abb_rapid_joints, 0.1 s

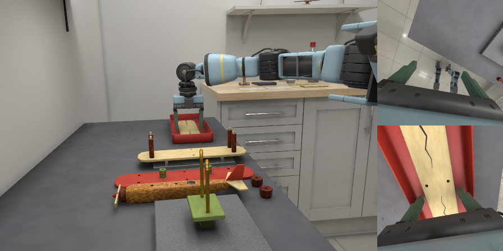R joints 131 94 -102 57 -89 86 69, 310 -795 26, 0 0 -100, -96 28 0, 82. L joints 145 42 -90 112 -68 97 -108, 445 169 202, 0 0 -100, 0 -100 0, 110. Torso joints 324. Base. Camera 713 254 288, -35 -91 -22, -93 36 -3
T_ROB_R: MoveAbsJ [131.1,94.4,-101.9,57.3,-88.6,86.5,69.5], vmax, fine, tool0;
T_ROB_R: g_MoveTo 82.4;
T_ROB_L: MoveAbsJ [145.3,41.5,-89.8,112.5,-68.4,97.3,-107.5], vmax, fine, tool0;
T_ROB_L: g_MoveTo 110.0;
Set_torso [323.8];
Set_base [0.0,0.0,0.0];

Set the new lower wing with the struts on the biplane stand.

T_ROB_R: MoveAbsJ [132.3,94.6,-97.9,57.6,-91.5,90.9,69.7], vmax, fine, tool0;
